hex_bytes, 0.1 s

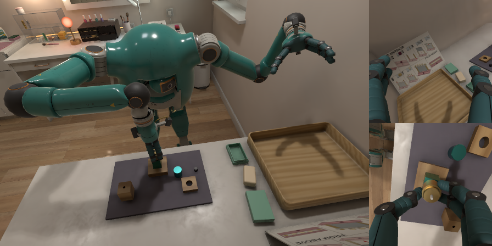R -137 511 413, 4 100 -4, 42 -6 -90, 20, tips 0 -19 145, 12 19 147, -12 16 146. L 338 271 544, -24 22 -94, -86 40 32, 126, tips 0 75 145, 12 -74 147, -12 -74 147. Base. Camera 604, -4 67 74, 100 6 0

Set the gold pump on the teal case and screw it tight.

80C80A8017FA7D4A99F62800800800800800800800800800800800800800800800000800800800800800800800800800800800800
